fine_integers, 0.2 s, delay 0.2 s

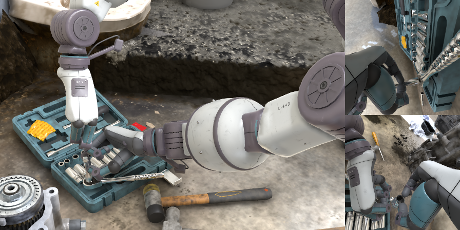R 837 71 176, 17 -16 -97, -14 97 -18, 9, tips 24 36 134, 27 74 136, 9 56 79. L 835 78 91, 81 38 -44, -47 87 -13, 0, tips 25 -45 133, 28 -69 136, 9 -56 79. Camera 698 934 856, -7 -81 -58, -100 6 3
83743,7138,17638,-2311,29647,-2612,877,2380,3567,13391,2662,7364,13582,873,5604,7924,83477,7767,9074,-5803,19485,1803,0,2507,-4523,13317,2777,-6857,13557,862,-5567,7874

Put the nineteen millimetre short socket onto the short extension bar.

83435,8215,17156,-2352,29672,-2953,0,2445,4452,12996,2811,6413,13109,873,5547,7989,83473,7757,9080,-5799,19487,1800,0,2563,-5001,13121,2839,-6471,13353,859,-5568,7941
